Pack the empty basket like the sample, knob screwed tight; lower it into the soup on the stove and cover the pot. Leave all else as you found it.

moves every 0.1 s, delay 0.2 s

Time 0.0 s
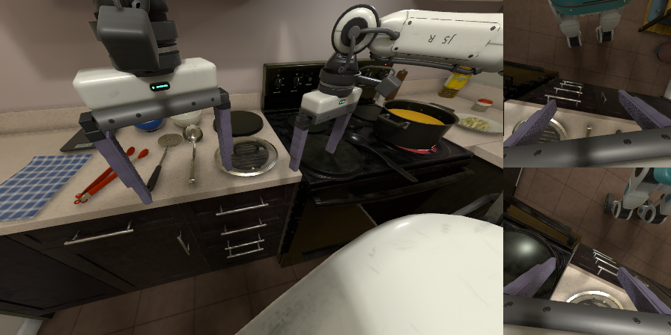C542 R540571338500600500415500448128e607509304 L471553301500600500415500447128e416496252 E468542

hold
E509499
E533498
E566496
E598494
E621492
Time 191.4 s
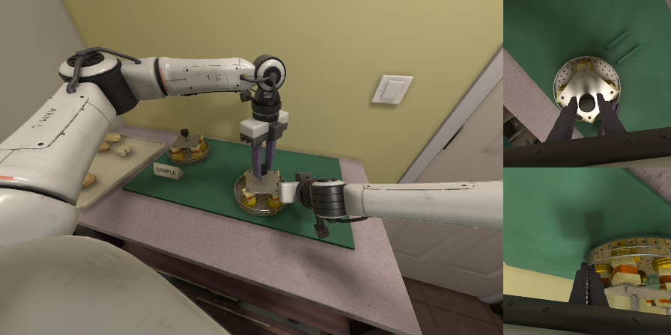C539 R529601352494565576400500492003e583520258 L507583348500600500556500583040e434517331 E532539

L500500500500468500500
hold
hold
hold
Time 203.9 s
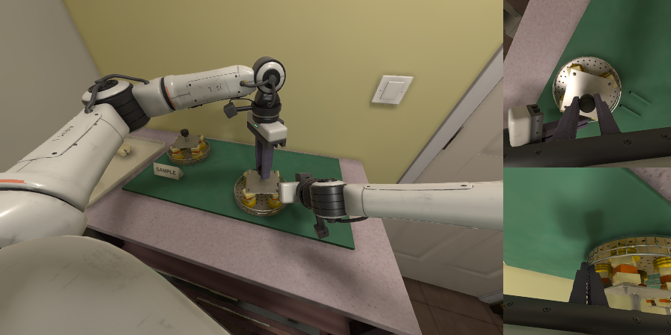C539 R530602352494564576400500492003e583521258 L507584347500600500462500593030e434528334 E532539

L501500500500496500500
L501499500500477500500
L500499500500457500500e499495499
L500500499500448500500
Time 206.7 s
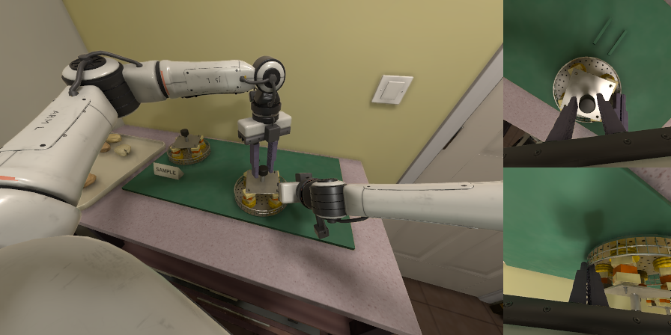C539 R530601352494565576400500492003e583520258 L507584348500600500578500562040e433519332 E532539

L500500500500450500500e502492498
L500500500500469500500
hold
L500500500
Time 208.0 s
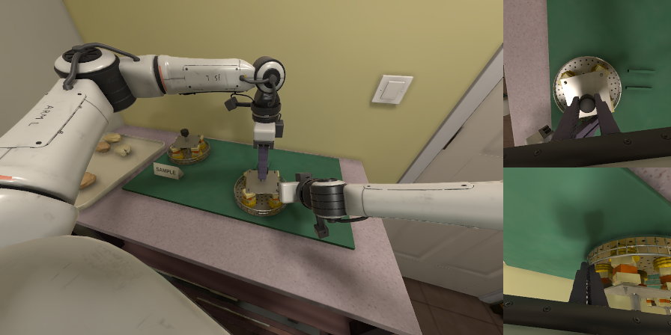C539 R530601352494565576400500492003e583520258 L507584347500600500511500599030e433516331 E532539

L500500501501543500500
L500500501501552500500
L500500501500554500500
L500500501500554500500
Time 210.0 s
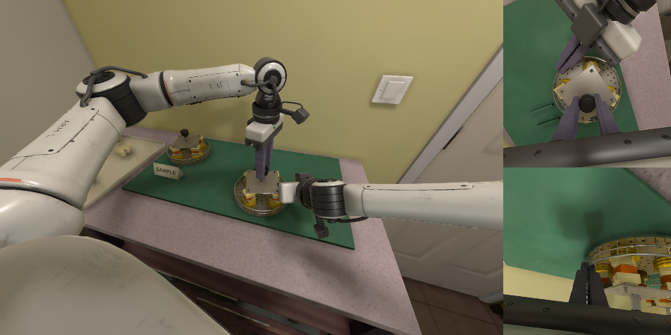C539 R529602352494565576400500492003e583520258 L507584347500600500434500425029e434526333 E532539

L499500502500553500500
L499500502500553500500
L499500502500554500500
L499500502500554500500e500500500
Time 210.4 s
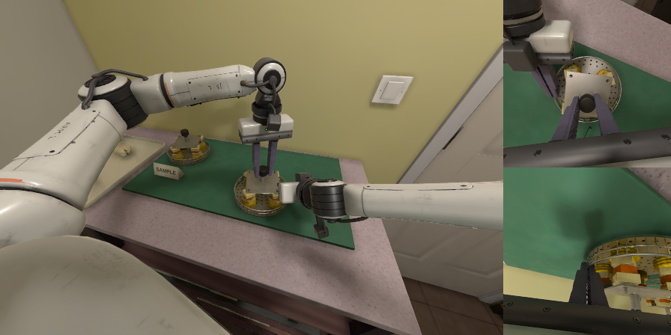C539 R530602352494565576400500492003e583521258 L507584347500600500400500497029e434527334 E532539

L500500502500554500500
L500500502500554500500
L500500502500550500500
L500500502500531500500
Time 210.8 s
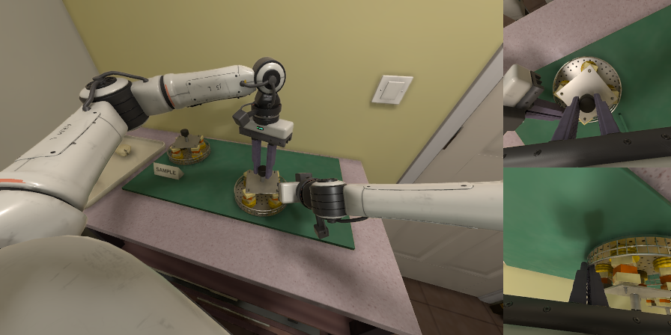C539 R530601352494565576400500492003e583520258 L507584347500600500430500571029e434528334 E532539

hold
hold
L500500502500500500500
hold
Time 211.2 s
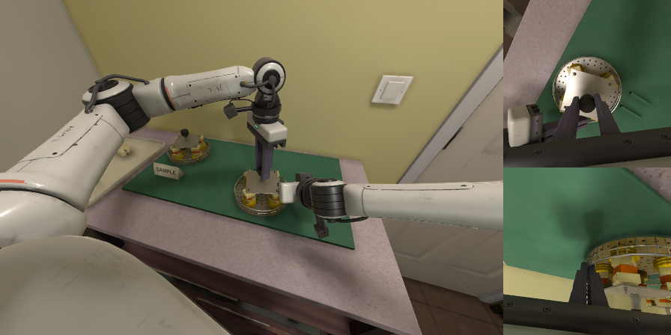C539 R530601352494565576400500492003e583520258 L507584347500600500461500592029e434528334 E532539

hold
L500500502500499500510
hold
hold
hold
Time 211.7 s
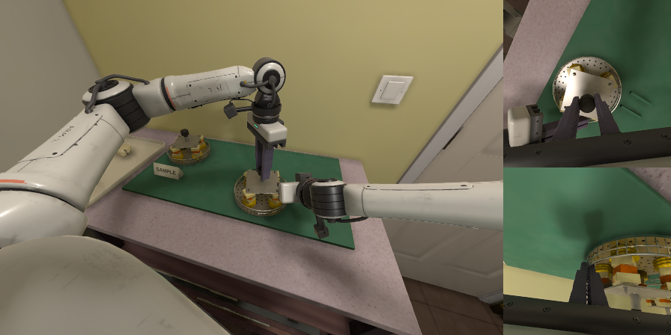C539 R530601352494565576400500492003e583520258 L507584347500600500462500593029e434528334 E532539

hold
hold
L501499499500496500500
L501499499500477500500
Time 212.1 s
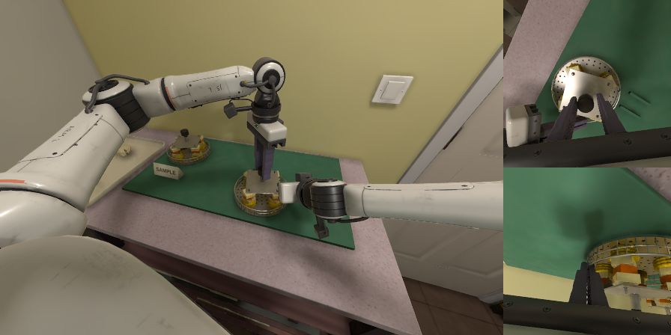C539 R530601352494565576400500492003e583520258 L507585348500600500461500592039e434528334 E532539

L500500499500457500500
L500500500500448500500e499494499
L500500500500446500500
L500500500500446500500
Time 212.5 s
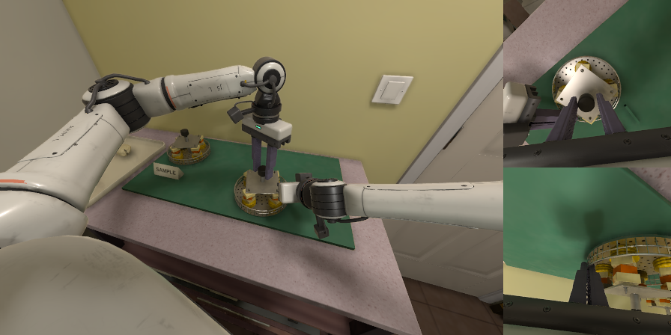C539 R530601352494565576400500492003e583520258 L507584348500600500419500559039e434527333 E532539

L500500500500446500500
L500500500500446500500
L500500499500446500500
L500500499500446500500e499495499
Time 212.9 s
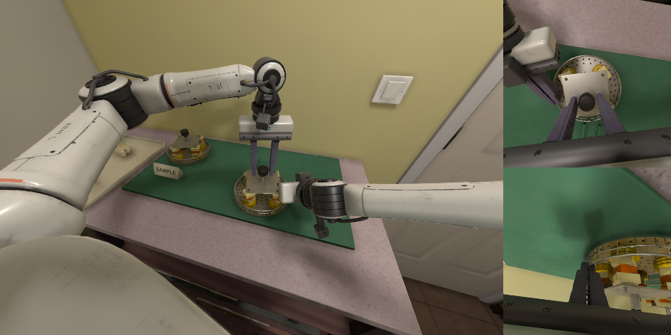C539 R530601352494565576400500492003e583520258 L507584348500600500402500480039e434526333 E532539

L500500500500446500500
L500499500500446500500
L500500500500446500500
L500500500500446500500
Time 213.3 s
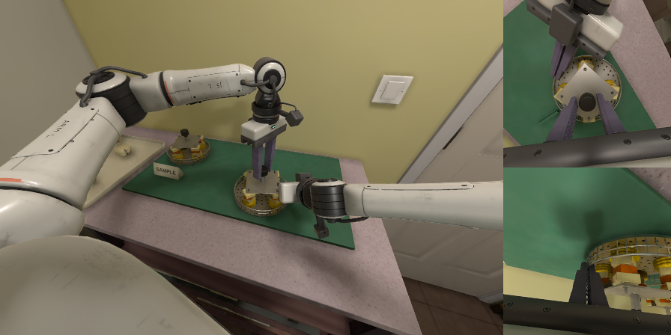C539 R530601352494565576400500492003e583520258 L507584348500600500448500415039e434525333 E532539

L500500500500446500500e500494499
L500500500500446500500
L501499500501446500500
L500500499501446500500
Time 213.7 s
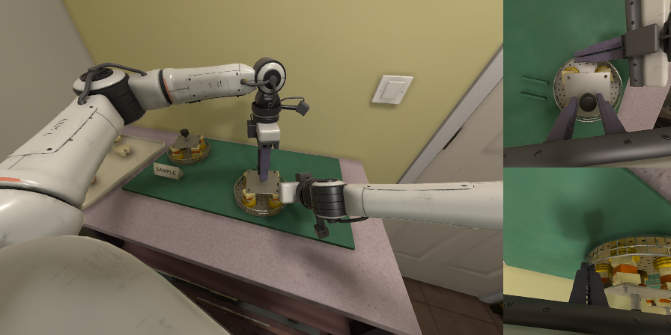C539 R530602352494565576400500492003e583520258 L507584348500600500527500404039e434523333 E532539

L500500499500446500500
L500500500500446499500
L500500500500446500500e499493498
L500500500500446500500
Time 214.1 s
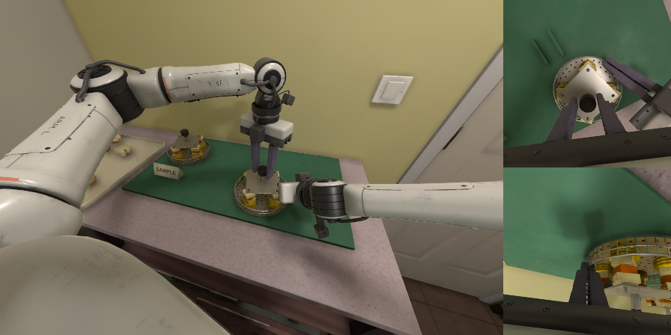C539 R530602352494565576400500492003e583520258 L507585348500600500589500455039e434522333 E532539

L501499500500446500500
L500499500500446500500
L500500500500446500500
L500500500500447500500
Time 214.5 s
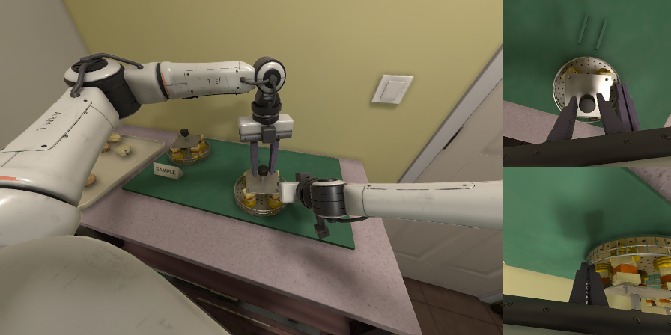C539 R530601352494565576400500492003e583520258 L507584348500600500594500535039e434519332 E532539

L500500500500447500500e500492498
L500500499500446500500
L500500499500449500500
L500500500500469500500
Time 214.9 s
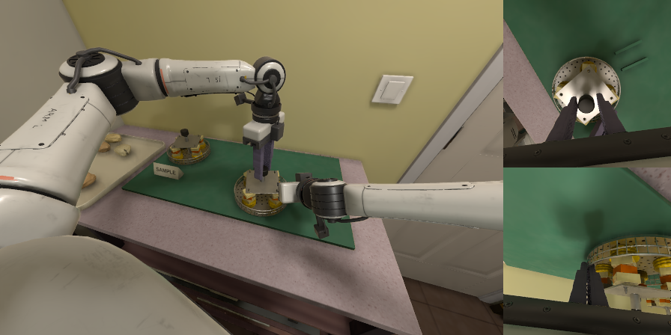C539 R530601352494565576400500492003e583520258 L507584348500600500538500592039e434517331 E532539

L500500500500490500500
hold
L500500500500500500500
hold
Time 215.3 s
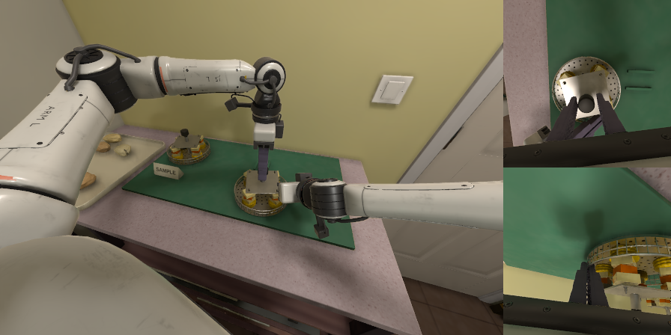C539 R530601352494565576400500492003e583520258 L507584348500600500511500599039e434517331 E532539

L500499500500500500478
hold
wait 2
L500500500
hold
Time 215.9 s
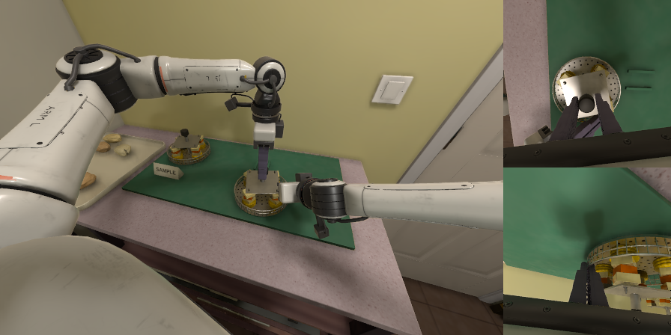C539 R530601352494565576400500492003e583520258 L507584347500600500511500599030e434517331 E532539

L500500501500504500500
L500500501500523500500
L500500501500543500500
L500500501500552500500
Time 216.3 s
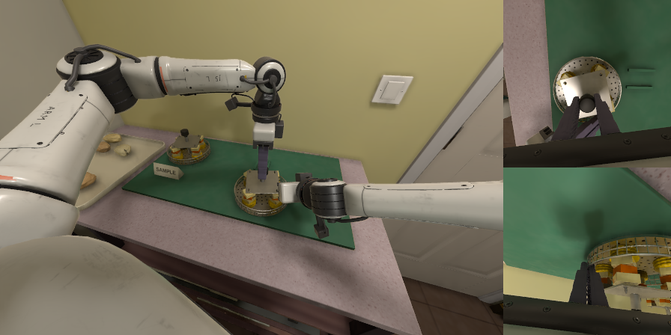C539 R530601352494565576400500492003e583520258 L507584348500600500526500597029e434517331 E532539

L500500501500554500500
L500500501500554500500e500503501
L500500501500554500500
L500500500500554500500
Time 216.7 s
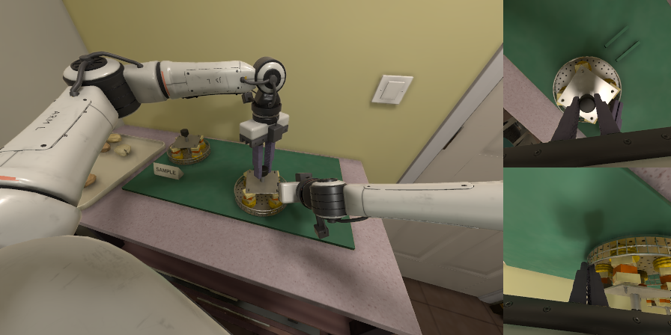C539 R530602352494565576400500492003e583520258 L507584348500600500588500548029e434519332 E532539

L500500500500554500500
L500500500500554500500
L499500500500554500500e499502500
L499500500500554500500
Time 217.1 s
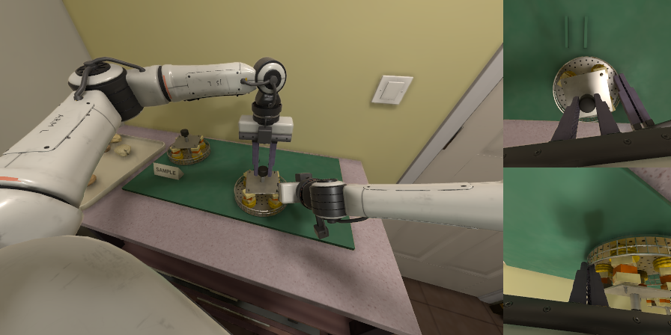C539 R530602352494565576400500492003e583521258 L507585348500600500595500468029e434522333 E532539

L499500500500554500500
L499500501500554500500
L499500501500554500500
L499500501500554500500e498501500
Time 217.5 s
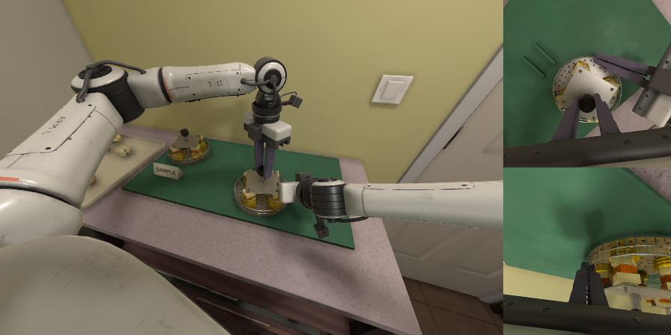C539 R530601352494565576400500492003e583520258 L507584348500600500541500409029e434523333 E532539

L498500501500554500500
L498500501500554500500
L498500501500554500500
L498500502500554500500
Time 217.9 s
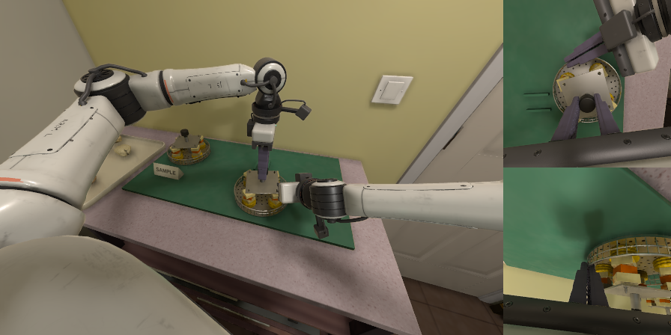C539 R529602352494565576400500492003e583520258 L507585347500600500460500408029e434525333 E532539

L499501502500553500500
L499501502500553500500e499501500
L499501502500554500500
L499501502500554500500
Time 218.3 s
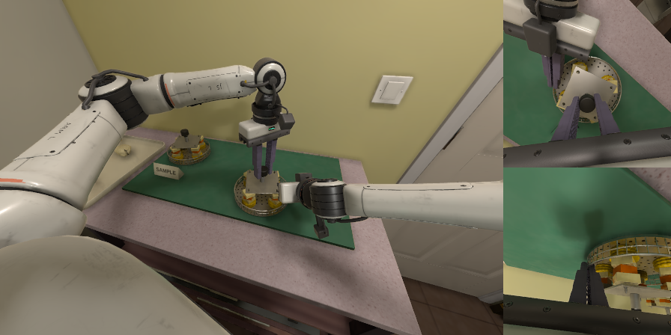C539 R530602352494565576400500492003e583521259 L507585347500600500406500466029e434526333 E532539

L499501502500554500500
L499501502500554500500
L500501502500554500500
L500501502500554500500e500500500
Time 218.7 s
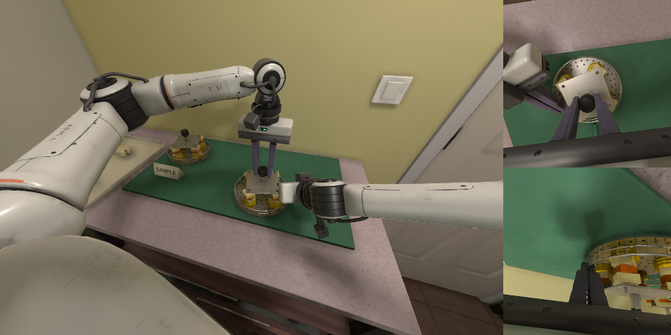C539 R530602352494565576400500492003e583521258 L507585347500600500412500547029e434528334 E532539

L500501502500550500500
L500501502500531500500
L500501501500512500500
hold
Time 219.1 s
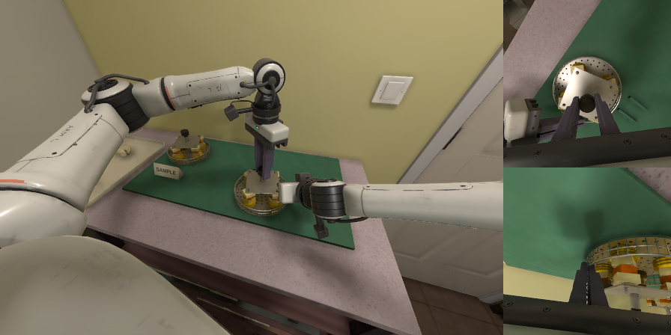C539 R530602352495565576400500493003e583520259 L507585348500600500458500591029e434528334 E532539

hold
R500500500500498501517 L500501500500501500500
R500498499 L501501500500500500500
R500491494
R502482488
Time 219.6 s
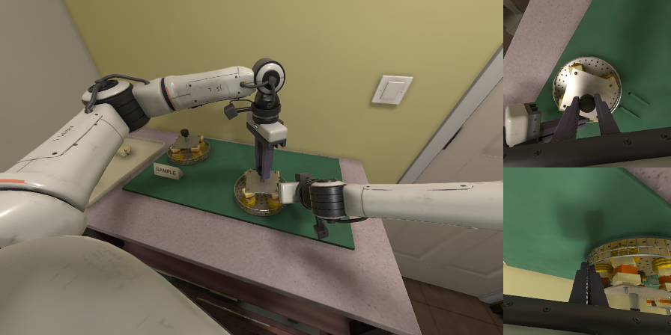C539 R530602352495565576400500493004e583520258 L507585348500600500459500591029e434528334 E532539

R506474481
R511469474499500500500 L500499500500499500500
R521471468497500499500 L500492500500498500500
R531475464495500499500 L500482500500496500500
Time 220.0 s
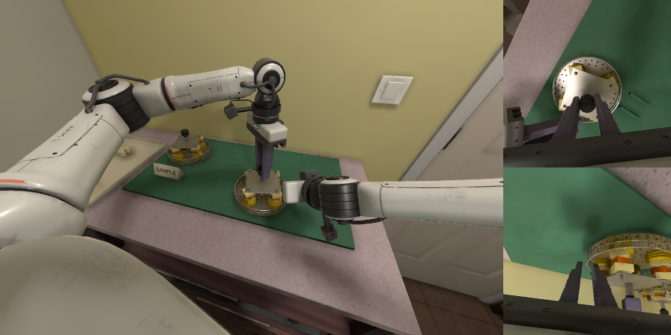C539 R531593345493565576400500491020e589511251 L507585348500600500459500591029e434528334 E532539

R535477462495500500500e522468457 L501466500501493500500
R535478461495500500500 L501452499501491499500
R535478461494500499500 L498451499501489499500
R536479462494500499500 L494457500501487500500e500479495
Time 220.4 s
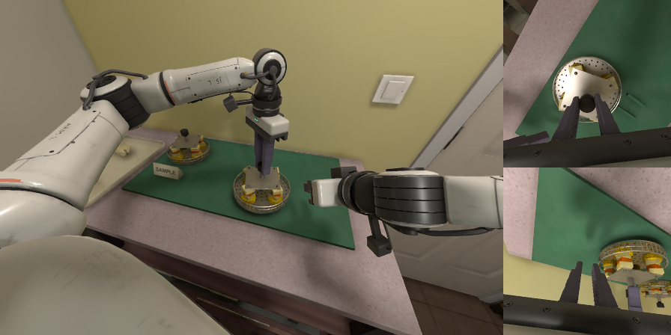C539 R544581329494569572400500491020e598498232 L507576348499600500452500588029e435523333 E532539

R536479463494500499500e519490446 L490464500500485500500e495477493
R536478462494500499500e522502445 L488469500500483500500e491478492
R535478461494500499500 L486475500501483500500e488481492
R535478462495500499500 L485478500501483500500e487482491
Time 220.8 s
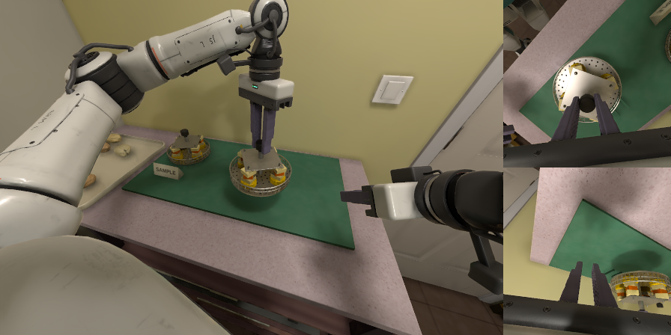C539 R560572312494575566400500491020e607493208 L504559348500600499435500576029e434514330 E532539

R535478462495500499500e519525450 L484481500500483500500e487483490
R536479461494500499500 L484483501500483500500e486484490
R537479461494500500500 L484484501501483500500e486485490
R535478462494500500500e507528464 L483485500501483500500e486487490
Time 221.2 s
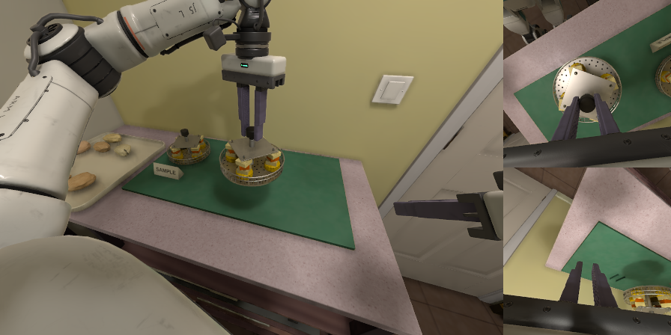C539 R575562295495579561400500491020e614502185 L497551348500600499417500555029e428507327 E532539

R535478462494500499500e505527471 L483485500500483500500e487491491
R537478462494501499500 L484486500500484500500e488494493
R536478462494501499500 L486487500500486500500e489493492
R533479463494500499500e501518485 L488489499500488500500e491491491
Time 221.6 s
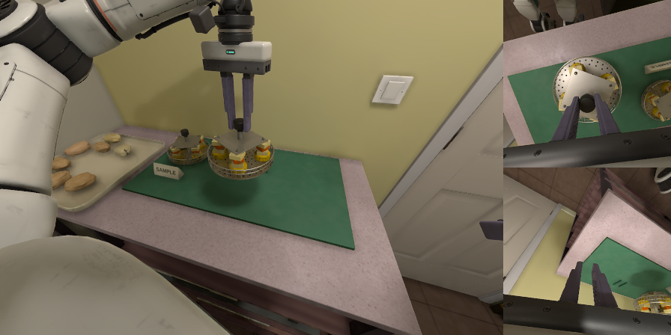C539 R590552279495584555400500491020e615514170 L489546349500600500405500531029e422503323 E532539

R525485473e503517495 L494492500500493500500e495493494
R516491484497500500500e505515503 Le499497498
R512494489e506516508
R508497492498501499500e505512507
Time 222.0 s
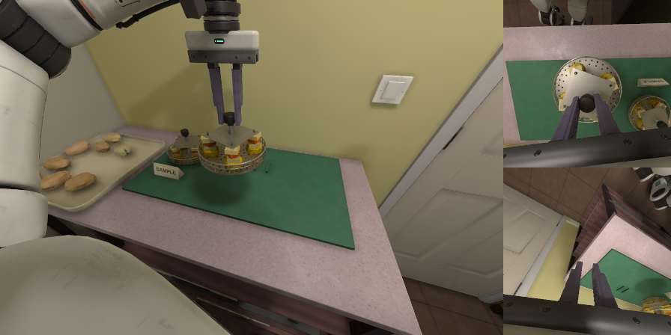C539 R602544265495587550400500491020e616521167 L485543349500600500401500517029e420501321 E532539

hold
R500499499
R500500500500500500500
hold
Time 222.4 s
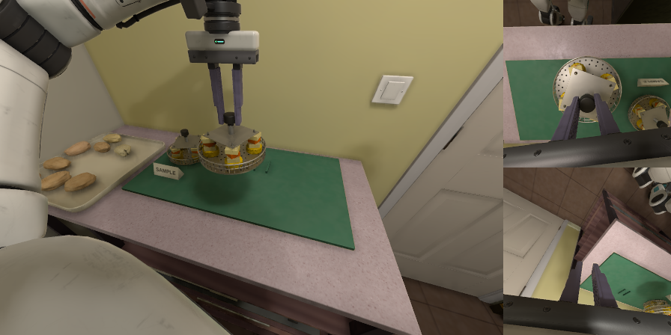C539 R604543263496588548400500491020e618525168 L485544349500600500402500517029e420501321 E532539

E499500
R500499499 E486500
E459500
E427500
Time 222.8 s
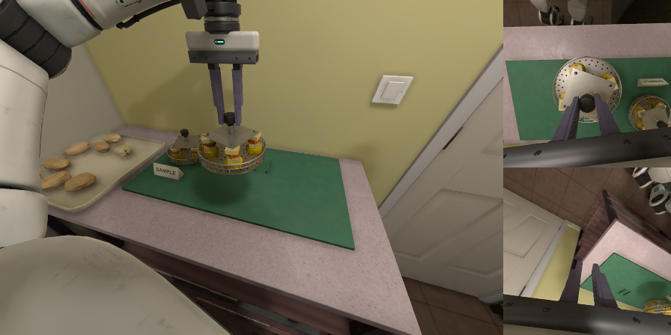C539 R604543263496588548400500491020e618525169 L485544349500600500401500517029e420501321 E531539

E404500
E400500
E417500
E449500
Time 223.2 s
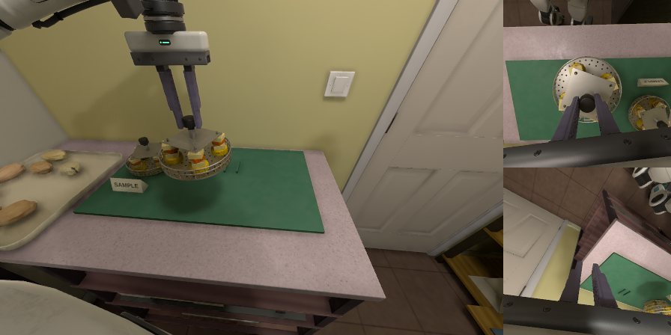C539 R592543289484588545406500466020e629524201 L456544342500600500400500492029e399501299 E517539

hold
hold
hold
hold
